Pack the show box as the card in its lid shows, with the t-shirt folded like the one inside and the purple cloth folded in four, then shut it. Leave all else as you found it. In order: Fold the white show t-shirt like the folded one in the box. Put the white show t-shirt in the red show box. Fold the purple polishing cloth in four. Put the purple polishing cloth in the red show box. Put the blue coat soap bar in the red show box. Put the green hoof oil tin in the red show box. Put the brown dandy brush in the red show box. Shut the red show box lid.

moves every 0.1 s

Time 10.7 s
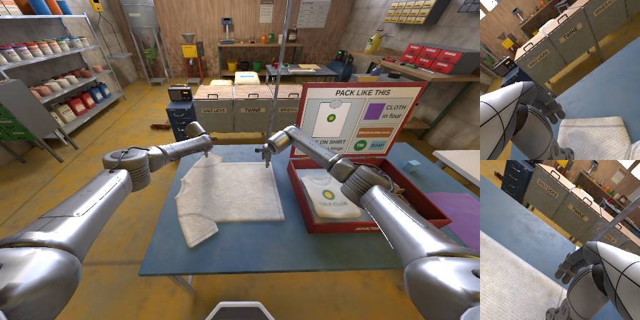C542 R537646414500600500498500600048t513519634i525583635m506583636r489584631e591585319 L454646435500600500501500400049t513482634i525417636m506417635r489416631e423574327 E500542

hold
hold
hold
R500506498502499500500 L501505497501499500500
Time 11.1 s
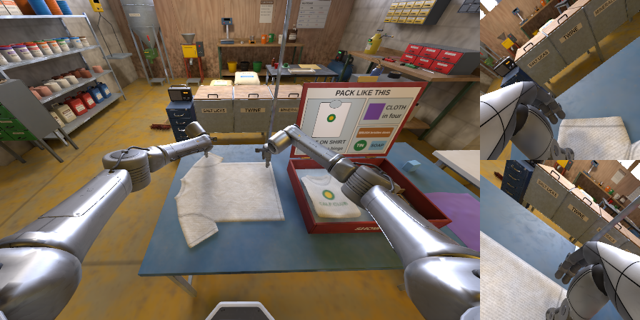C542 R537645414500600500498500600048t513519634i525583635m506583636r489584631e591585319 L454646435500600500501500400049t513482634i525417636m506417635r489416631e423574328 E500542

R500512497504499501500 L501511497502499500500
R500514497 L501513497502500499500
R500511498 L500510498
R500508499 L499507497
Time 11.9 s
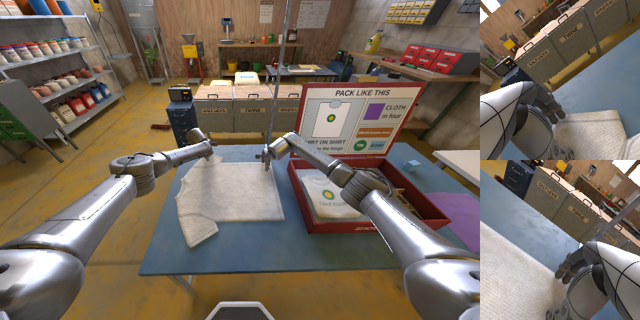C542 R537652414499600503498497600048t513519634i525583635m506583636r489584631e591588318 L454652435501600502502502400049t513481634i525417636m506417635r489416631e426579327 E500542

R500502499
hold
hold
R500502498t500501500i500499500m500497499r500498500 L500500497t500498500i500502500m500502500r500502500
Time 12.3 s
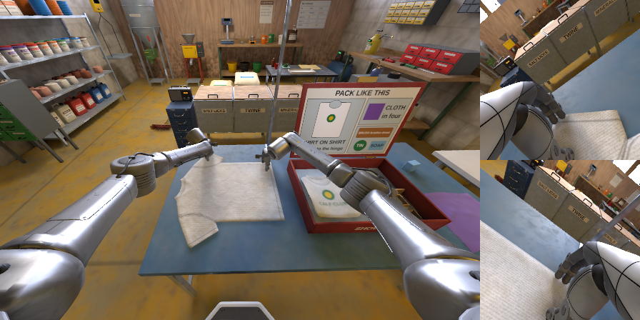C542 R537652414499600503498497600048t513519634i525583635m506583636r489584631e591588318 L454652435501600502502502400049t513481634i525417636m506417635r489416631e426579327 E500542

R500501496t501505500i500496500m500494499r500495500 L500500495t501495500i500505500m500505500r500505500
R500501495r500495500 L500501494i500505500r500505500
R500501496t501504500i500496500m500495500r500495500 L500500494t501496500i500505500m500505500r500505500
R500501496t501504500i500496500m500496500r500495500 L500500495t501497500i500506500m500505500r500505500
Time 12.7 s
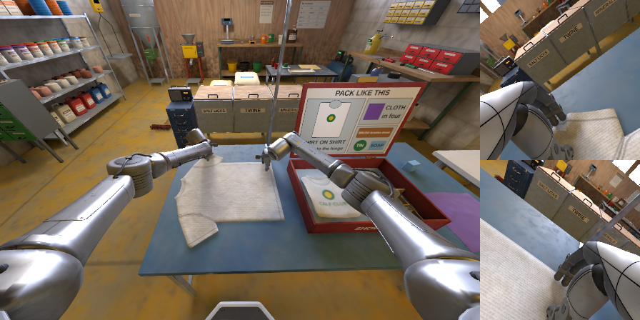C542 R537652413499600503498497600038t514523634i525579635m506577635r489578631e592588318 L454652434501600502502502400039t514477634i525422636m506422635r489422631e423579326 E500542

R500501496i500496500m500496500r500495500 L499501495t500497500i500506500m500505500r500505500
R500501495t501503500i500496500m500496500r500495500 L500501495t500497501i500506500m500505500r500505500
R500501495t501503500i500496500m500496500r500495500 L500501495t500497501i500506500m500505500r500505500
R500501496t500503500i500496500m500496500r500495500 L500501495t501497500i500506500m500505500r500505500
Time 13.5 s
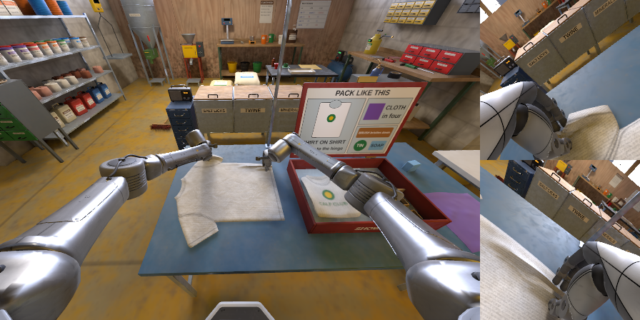C542 R537652410499600503498497600020t516532633i525569635m506567635r489565631e594589316 L454652431501600502502502400016t516467634i525436636m506435635r489435631e419579325 E500542

R500501496t500502501i500496500m500496500r500495500 L500501495t501496500i500507500m500505500r500505500
R500501497t500502501i500496500m500496500r500495500 L500501496t501496500i500507499m500505500r500505500
Rt500503500i500496500m500496500r500495500 Lt501496500i500507499m500505500r500505500
Rt501504500i500496500m500496500r500494500 Lt501495500i500506499m500505500r500505500
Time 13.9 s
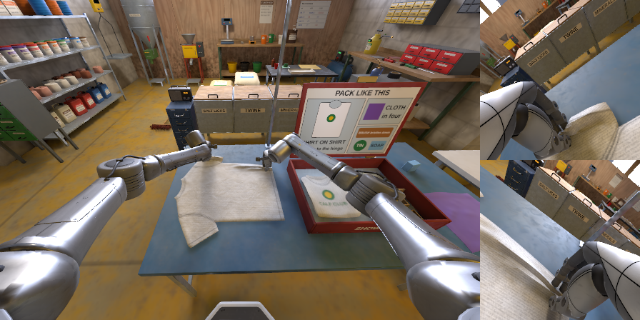C542 R537652409499600503498497600011t516536634i525564635m506562635r489559632e595589316 L454652431501600502502502400005t516463634i525444636m506441636r489441632e418580325 E500542

R500501499t501504500i500495500m500495500r500494500 Lt501495500i500505499m500505500r500506500
Rt501504500i500495500m500495500r500494500 Lt501494500m500506500r500506500
Rt501504500i500495500m500495500 Lt501497499i499502499m500504499
Rt501505500i500495500m500495500 Lt502482494i497510496m500505497
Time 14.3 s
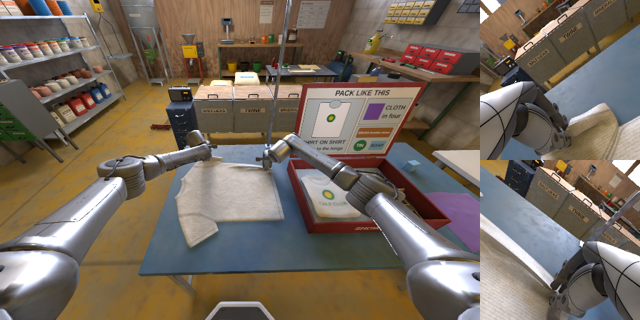C542 R537652409499600503498497600003t517539635i525559636m506557636r489552632e595589316 L454652431501600502502502400000t516462635i526446636m506446636r489448632e418579325 E500542

Rt501506500i500494500m500494500 Lt504467486i495518492m499509495
Rt501507500i500494499 Lt506458479i493523488m499512493
Rt501512497i499493498m500496498 Lt506459479
Rt503528489i496485494m499490495 Lt505459479i494524488
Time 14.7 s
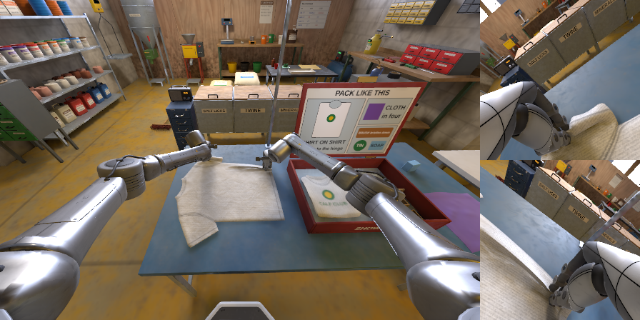C542 R537652409499600503498497600000t517540636i525555636m507555637r489551632e595589316 L454652431501600502502502400000t517460635i525446636m508446635r489448632e418580325 E500542

Rt506541479i494478489m499486492 Lt505460479
Rt506543477i494476488m499485492 Lt505460479
Rt506542478 Lt506459479
Rt506541478 Lt506459479
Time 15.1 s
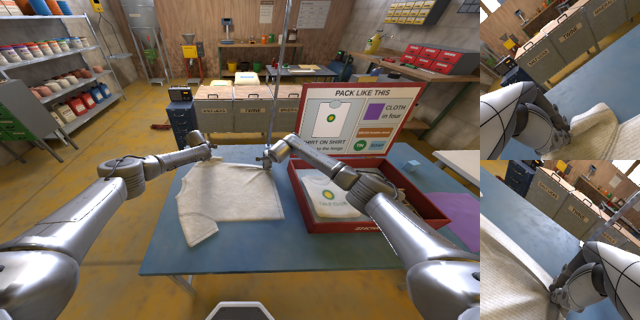C542 R537652409499600503498497600000t517543635i525554636m504552635r489551631e595589316 L454652431501600502502502400000t517460635i526447636m509446635r489448632e418580325 E500542

Rt506540478 Lt506459479
Rt505540478 Lt506459479
Rt505540478 Lt506459479
Rt505540478 Lt506459479
Rt505540478 Lt506459479
R500501499501500499500t505540478 L500499498t506459479
R500498498502500500500t505540478e499505498 L500490497502500501500t506459479
R501494497503500500500t505540478 L500481496504500501500t506459479e487492499
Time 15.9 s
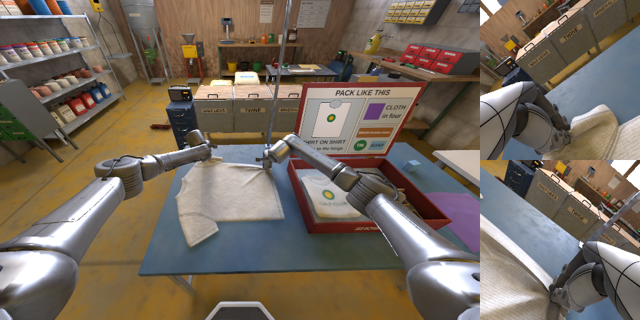C542 R537651409499600505498495600000t517543635i525554636m504552635r489551632e595589315 L454650430500600504502504400000t517459635i526446636m509446635r489448632e417579324 E500542

R501492497504500500500t505540478 L499475493505500500500t506459479
R500491496505501500500t505540478 L500475490505500500500t506459479
R500492495505500500500t505540478 L500478488504500500500t505459479m497513493
R500493495504500500500t505540478 L500479486504500500500t506459479
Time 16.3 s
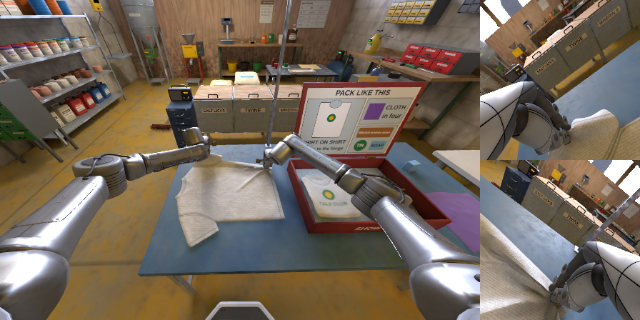C542 R537648408500599512498488599000t517543635i525554636m504552635r489551632e598590313 L454640427500599511502511401000t517459635i526446636m504447635r489448632e407576322 E500542

R501494495504500500500t505540478 L500480484504500499500t505459479
R500494495504500500500t505540478 L500482482504500499500t505460479
R500494494504500500500t505540478 L500484480504500500500t505460479
R500494493504500500500t505540478 L501484479504500500500t505460479e484497492
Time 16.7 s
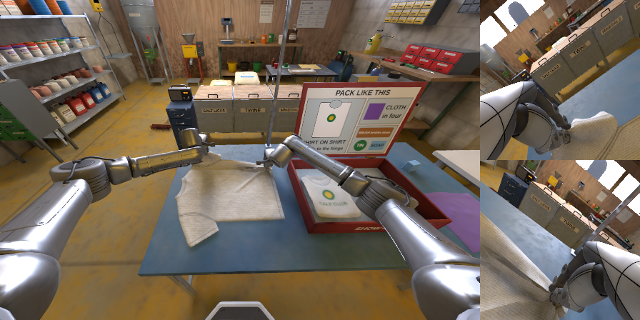C542 R537646407499599516498484599000t517543635i525554636m504552635r489551632e601591311 L454634420500599516502516401000t517458635i526445636m503449634r489450631e398575318 E500542

R500495493504500500500t505540478 L501486477504500500500t505460479e484497492
R500495493504500500500t505540478 L501488476504500500500t505461479m503510495
R500496493504500500500t505540478 L500490475504500500500t505461479
R500497493504500500500t505540478 L500492477504500500500t505461479
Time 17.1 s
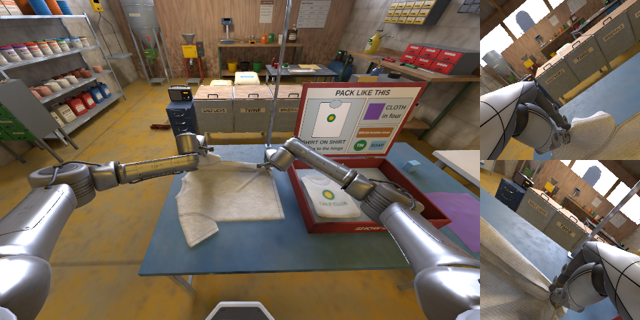C542 R537644404500597523498477597000t517543635i525554636m504552635r489551632e604592309 L454628410500597524503524403000t517458635i526445636m503449635r489451631e390575314 E500542

Rt505540478 L500496485t505460479
Rt505540478 L500498494t505460479
Rt505540478 Lt505460479
Rt505540478 Lt505460479
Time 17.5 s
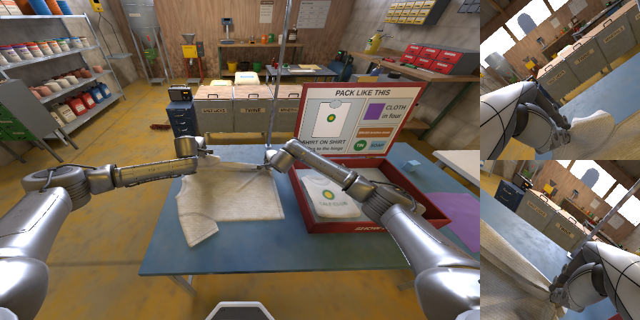C542 R537645404499597524498476597000t517543635i525554636m504551635r489551632e605593308 L454628408500597525503525403000t517458635i526445636m503449635r489451631e388575312 E500542

Rt505540478 Lt505460479
Rt505540478 Lt505460479
Rt505540478 Lt505460479
Rt505540478 Lt505460479
Rt505540478 Lt505460479
Rt505540478 Lt505461479
Rt505540478 Lt505461479
Rt505540478 Lt505461479
Rt505540478 Lt505460479
Rt505540478 Lt505461479
Rt505540478e500495503 Lt505461479
Rt505540478e503479511 Lt505461479
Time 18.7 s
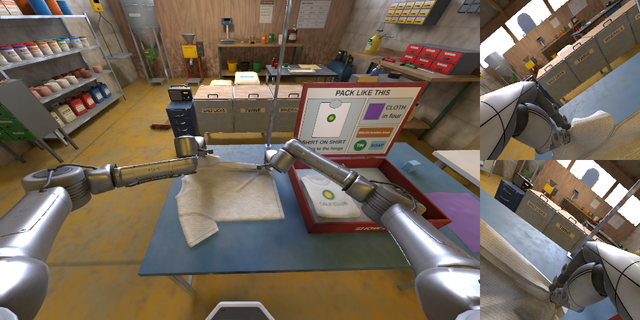C542 R537644404499597524498476597000t517543635i525554636m504551635r489551632e605592309 L454627408500597525503525403000t517458635i526445636m503449635r489451631e388575312 E500542

Rt505540478e504465517 Lt505461479
Rt505540478e502457520 L500499499t505461479
Rt505540478e498457520 Lt505461479
R500498499500500500500t505540478e494458519 Lt505461479
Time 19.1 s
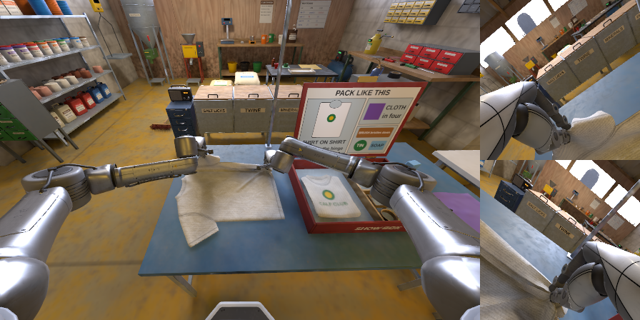C542 R537645404499597525498475597000t517543635i525554636m504551635r489551632e606576316 L454628408500597525503525403000t517458634i526445636m503449635r489451631e388575312 E500542

Rt505540478e491458518 Lt505461479
Rt505540478e486460518 Lt505461479
Rt505540478e483462517 Lt505461479
Rt505540478e480461516 Lt505461479
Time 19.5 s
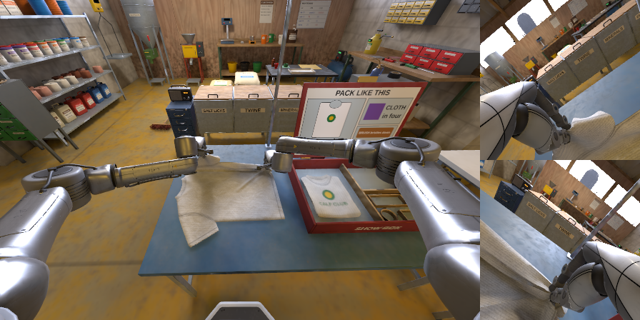C542 R537644404499597525498475597000t517543635i525554636m504552635r489551632e602559323 L454628408500597525503525403000t517458634i526445636m503449635r489451631e388575312 E500542

Rt505540478e477462515 Lt505461479
Rt505540478e474464514 Lt505461479
Rt505540478e470468513 Lt505461479
Rt505540478e466469512 Lt505461479
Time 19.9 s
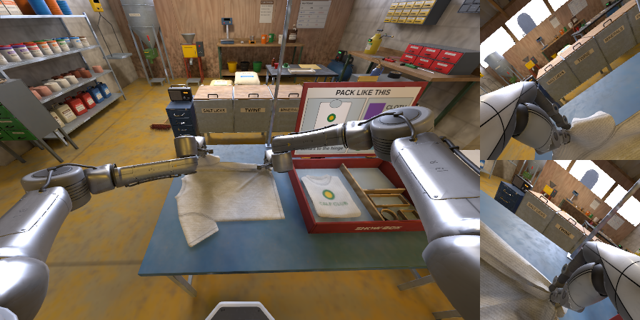C542 R537644404499597525498475597000t517543635i525554636m504552635r489551632e593544328 L454627408500597525503525403000t517458634i526445636m503449635r489451631e388575312 E500542

R500499497t505540478e471477509 L501499493501500500500t505461479
R501498494501500500500t505540478e484489505 L501498482502500500500t505461479
R501497492502500500500t505540478e497498501 L501496473504500500500t505461479
R501497491502500499500t505540478 L502497469504501500500t505461479
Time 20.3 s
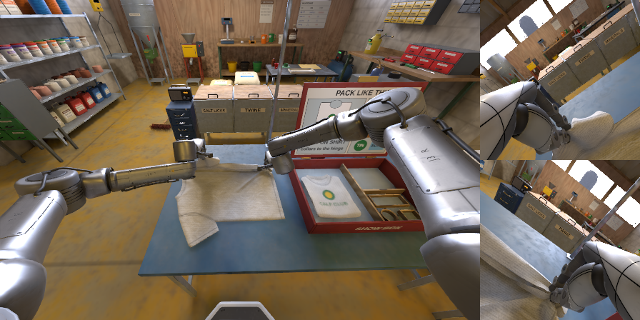C542 R537644402499597526498474597000t517543635i525554636m504552635r489551632e587537330 L455627402500596528503528404000t517458634i526445636m503449635r489451631e385576309 E500542

R501499491502501499500t505540478 L501501469504500501500t505461479
R501499492503500500500t505540478 L501504471504500500500t505461479e491508488
R501500492503500500500t505540478 L501507472504500500500t505461479
R500500491502500500500t505540478 L501509472504500500500t505461479
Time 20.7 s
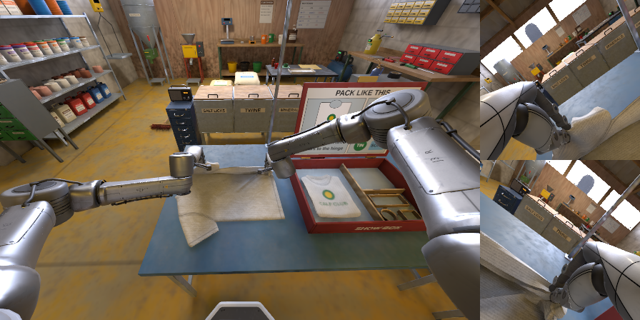C542 R538644399499596530498470596000t517543635i525554636m504552635r489551632e589538329 L455628390500594534502534406000t517458634i526445636m503449635r489451631e380580303 E500542

R500500491502500500500t505540478 L502511472504500500500t505461479
R500501491503500500500t505540478 L501513473504500500500t505461479
R501502492503500500500t505540478 L501515476504500501500t505461479e497515487
R501503492502500501500t505540478 L501517478504500501500t505461479e498514488
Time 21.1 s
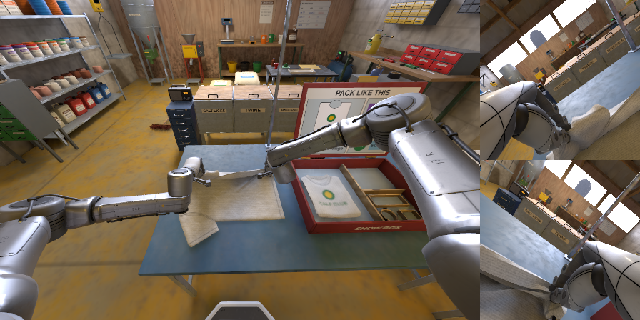C542 R537644396499594533498467594000t517543635i525554636m504552635r489551632e590539329 L455634380499592539502539408000t517458634i526445636m503449635r489451631e377587296 E500542

R496507489502500501500t505540478e483497505 L501518481504500500500t505461479
R494510487t505540478e440476514 L501521482504500500500t505461479
R499506490502500499500t505540478e409461514 L500522485504500500500t505461479
R504501493503501498500t505540478e403471507 L499522488504500500500t505461479
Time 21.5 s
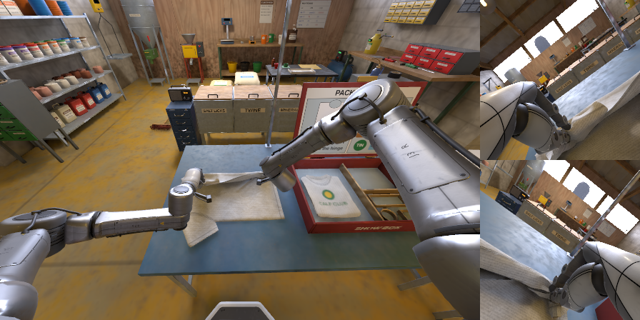C542 R536648392498594535498465594000t517543635i525554636m504552635r489551632e571532333 L455642373499590545502545411000t517458634i526445636m503449635r489451631e377594291 E500542

R505498495t505540478e422485500 L500518490503501500500t505461479
R504497498502501499500t505540478e456495498 L502510494t505461479
Rt505540478 Lt505461479
Rt505540478 Lt505461479
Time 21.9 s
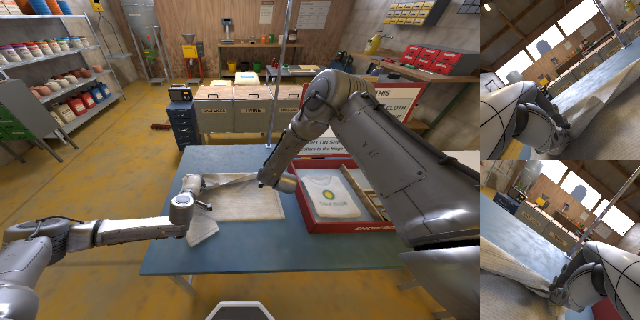C542 R538648391499593537498463593000t517543635i525554636m504552635r489551632e552527333 L456647371499588547502547412000t517458634i526445636m503449635r489451631e378597288 E500542

Rt505540478 Lt505461479
Rt505540478 Lt505461479
Rt505540478 Lt505461479
R500498501t505540478 L500498499t505461479
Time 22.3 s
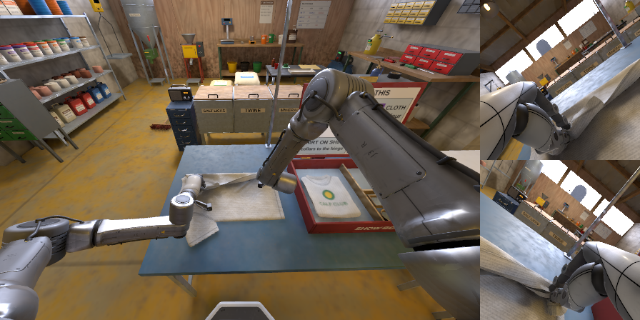C542 R538648391499593537498463593000t517543635i525554636m504552635r489551632e551527333 L456647371499588547502547412000t517458634i526445636m503449635r489451631e378597288 E500542

R500498502t505540478 L500497499t505461479
Rt505540478 Lt505461479
Rt505540478 Lt505461479
Rt505540478 Lt505461479
Rt505540478i494477488 Lt505461479
Rt503530485i496485492m501493495r500505500 Lt503470486i495517492m503505496r500495501
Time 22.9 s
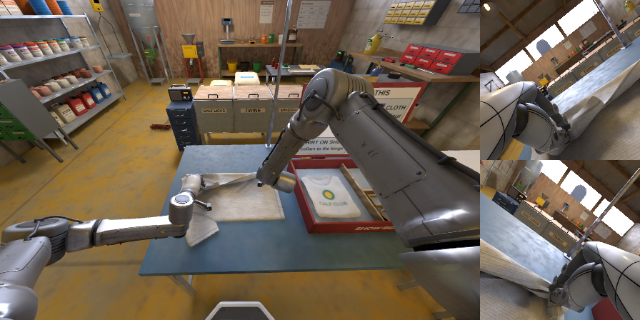C542 R538647392499593537498463593000t517543635i525554636m504552635r489551632e551527333 L455647371500588547502547412000t517458634i526445636m503449635r489451631e377597288 E500542

Rt500507495i499502498m502507499r500510501 Lt500492496i498499498m503492500r500486501
Rt498488499i500513500m502518500r500519500 Lt498510499i500486500m503482500r500479500
Rt497484500i500515499m502517500r500513500 Lt497516500i504485500m502482500
Rt497482502i499515500m501515501r500509499 Lt497518501i502486498m502485500r500490500
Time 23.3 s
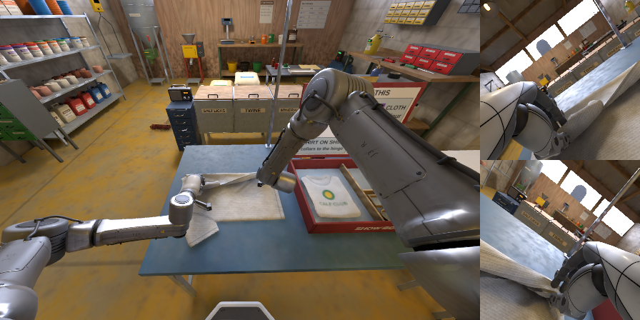C542 R538647392499593537498463593007t517540633i525563635m506564635r489565632e551527333 L455647371499588547502547412008t517460633i524436636m506436635r489434631e377597288 E500542

Rt499492501i499507500m501506500r500505500 Lt499508501i501495499m500494501
Rt500499500m500501500r500504500 Lt500501500m500499500
Ri500499500m500499500 Lt500498500i499502500
R501500498498500500500t500501500 L501500497499499500500i499501500m500501500
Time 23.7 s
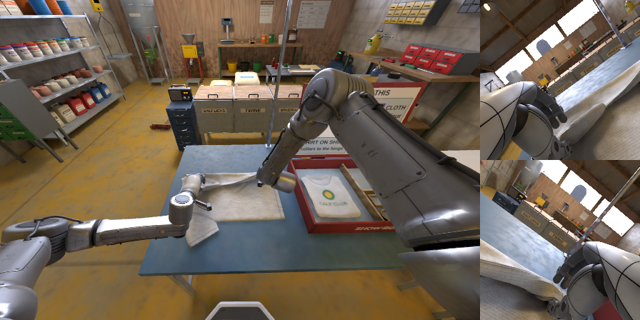C542 R538647392499593537498463593027t515529634i524573635m507572635r489572631e551527333 L455647371499588547502547412028t515472634i525427635m507427635r489428631e377597288 E500542

R501500497497500500500e507498500 L501500496496500500500
R501499495496500500500e513499501 L501500494495500500500
R501500493495499500500e512497500 L501500493495500500500
R501500492495499500500e510497500 L501500492495500500500
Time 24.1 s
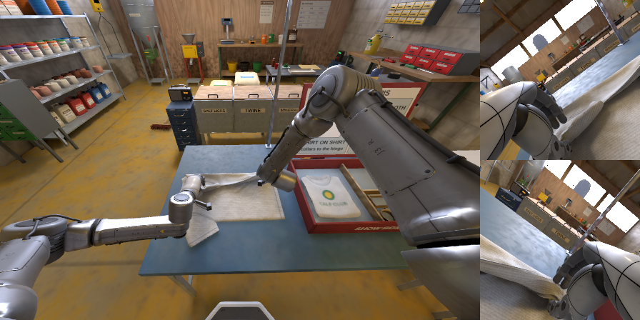C542 R537648390500595532498468595027t515529634i525572635m507572635r489573631e555526333 L455647368500591541502541409027t515471634i525427635m507427635r489428631e377596288 E500542

R501500491495500500500e510498500 L500500491494500500500
R501499491495500501500e510497500 L500499491494500500500
R501501490495500501500e509499500 L501500490495500500500
R502500489496500500500e509499500 L501500490495500500500
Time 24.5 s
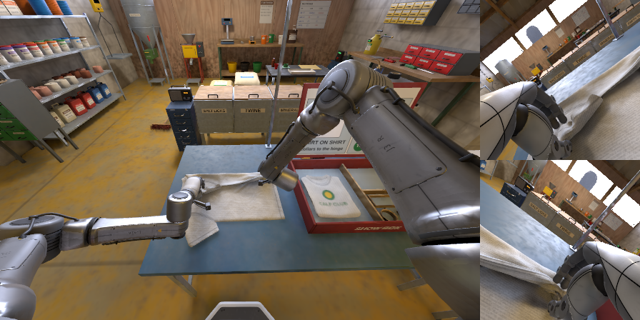C542 R538648387499597526498474597027t515529634i525572635m507572635r489573631e559524333 L455648365500594535502535406027t515471634i525427635m507427635r489428631e376594289 E500542

R501500488495500500500e509497499 L502500488494500500500
R501500488495500500500e508497499 L502499488494500500500
R501500488495500500500e508497499 L501500488495500500500
R501500487495500500500e508500500 L500500488495500500500
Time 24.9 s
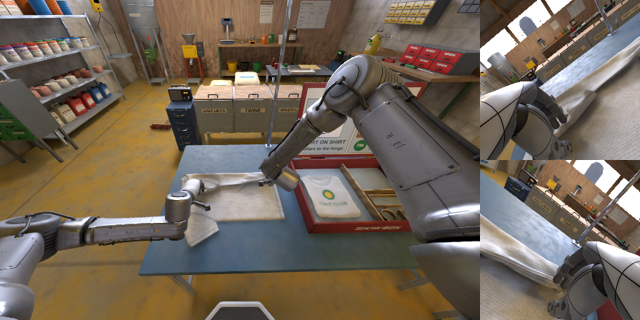C542 R538649382499598519498481598027t515529634i525572635m507572635r489573631e562522332 L456648360500596526502526404027t515471634i525427635m507427635r489428631e375593289 E500542

R501500487495500500500e509498499 L501501486495500500500
R501500486495500500500e509498499 L501500486495500500500
R501501486495500500500e508499499 L501500487494500500500
R501500491 L501499491
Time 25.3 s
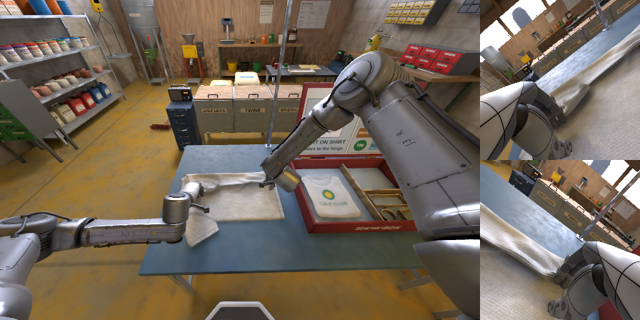C542 R538649376500599512498488599027t515529634i525572635m507572635r489573631e566521332 L455649354500598519502519402027t515471634i525427635m507427635r489428631e374592288 E500542

hold
hold
hold
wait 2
R502500497
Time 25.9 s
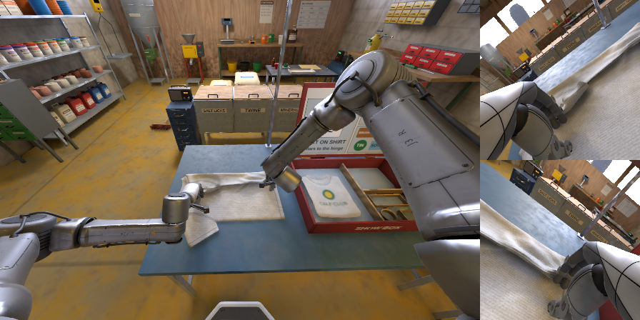C542 R538649375500599511498489599027t515529634i525572635m507572635r489573631e567521332 L456649353500598518502518402027t515471634i525427635m507427635r489428631e373591288 E500542

L502499500
hold
L501499499
hold
hold
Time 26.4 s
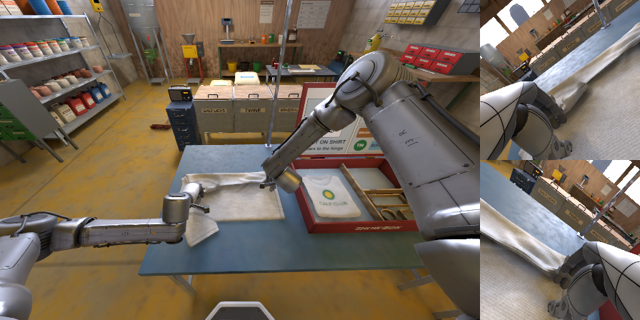C542 R538649375500599511498489599027t515529634i525572635m507572635r489573631e567521332 L456649353500598518502518402027t515471634i525427635m507427635r489428631e374592288 E500542

R501494498t500499500i500501500m500502500r500502500 L499491497499500500500t500502500i500499500m500499500r500498500
R501487496e507494498 L498482494497500500500
R501481495e516489496 L496474490496500500500t500501500
R502478494e521487494 L494471486495500501500
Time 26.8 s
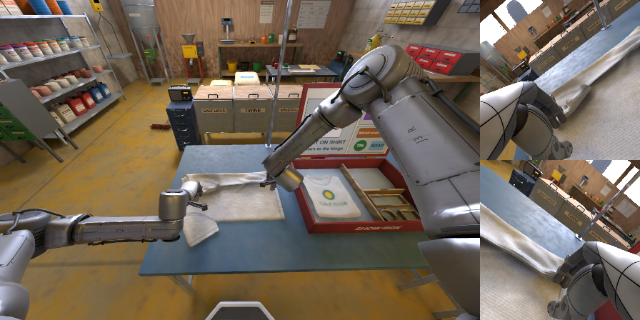C542 R538645374500599511498489599029t515528634i525573635m507574635r489575631e571518331 L455643351501599514502514401030t515473634i525427635m507427635r489426631e372588289 E500542

R501477493e521488493 L491473484495500501500
R500477492e521489493 L489475483495500500500
R500477492e520491493 L487477480495500500500
R500479492e519492493 L486480479496500500500
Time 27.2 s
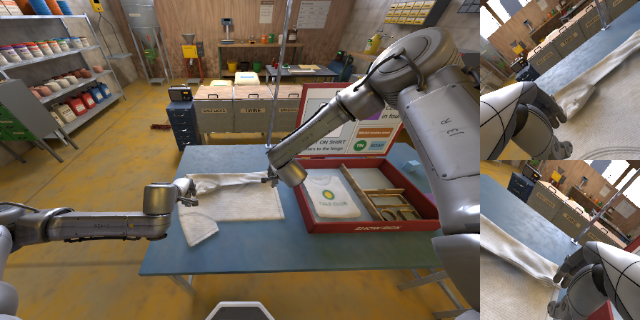C542 R538636371500599511498489599030t515528634i525573635m507574635r489575631e580513327 L450633344500600507502507400030t515472634i525427635m507427635r489426631e366579287 E500542

R501485493e515495494 L489486484497500500500
R501490495e510496496 L493492489
R500493496e506498498 L497495493498500501500e498507493
R500494497e505499498 L499496493498501500500e503531483
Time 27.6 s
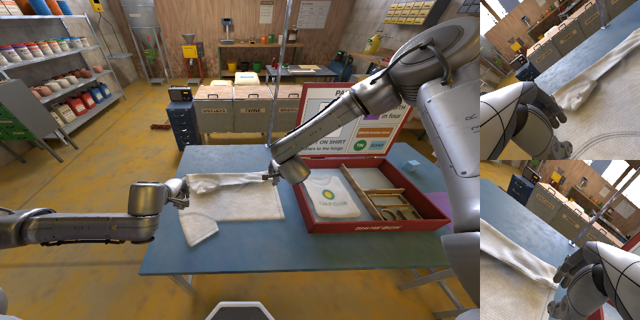C542 R538631369500599511498489599030t515528634i525573635m507574635r489575631e585510326 L446629339501600505502505400030t515472634i525427635m507427635r489426631e362575283 E500542

R500494496e504499498 L500495493499501500500e510556473
R500494496e505499498 L507491496502503500500e535592466
R500493496e505499498 L501491495501501501500e558609457
R501494496e506499498 L486498489498497501500e576606448
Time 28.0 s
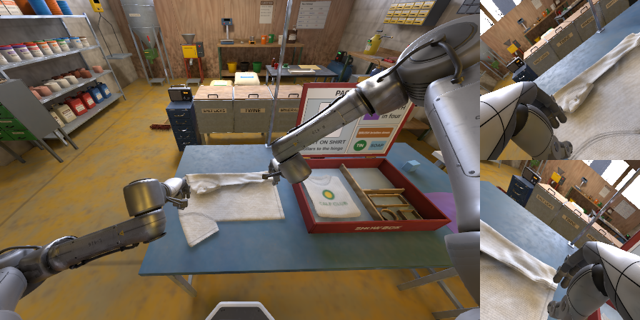C542 R538628368500599511498489599030t515528634i525573635m507574635r489575631e587510324 L447625337501600504499504400030t515472634i525427635m507427635r489426631e374608269 E500542

R501491495e507498497 L481499486497497501500e593590453
R500492495e507499497 L486499486497498501500e599569469
R500495497 L494500491e565535487
L499501496
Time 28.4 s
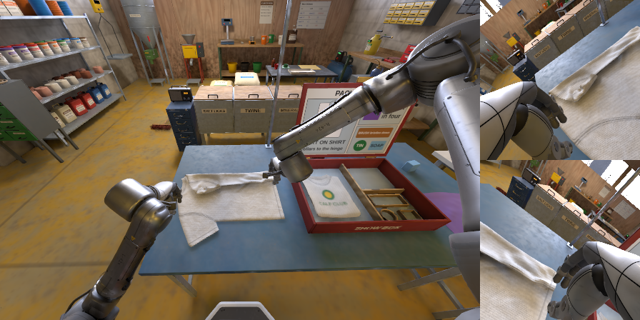C542 R538626367500599511498489599030t515528634i525573635m507574635r489575631e589509324 L441625332502600500502500400030t515472634i525427635m507427635r489426631e407636255 E500542

L500500499
hold
hold
hold
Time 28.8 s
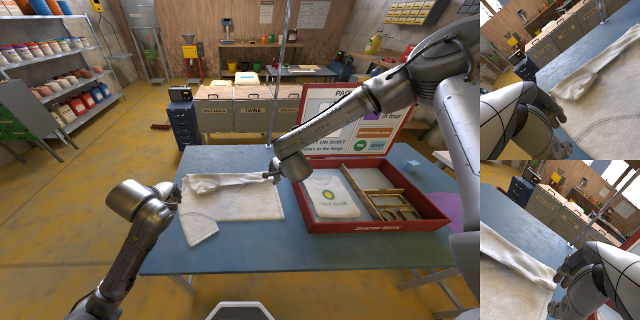C542 R538626367500599511498489599030t515528634i525573635m507574635r489575631e589509323 L441626332501600500502500400030t515472634i525427635m507427635r489426631e408636255 E500542

R501500497499500501500
R499502494497502503500
R496505488494506506500
R493508482491510510500e504507501
